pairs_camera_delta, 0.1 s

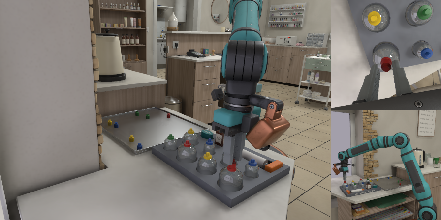R 159 111 591, -2 95 30, 81 -16 57, 23. Camera 1096, 2 -95 -30

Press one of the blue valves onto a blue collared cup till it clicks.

position x=-1 y=-14 z=-4 rotation rx=+0.0 ry=+0.0 rz=+0.0
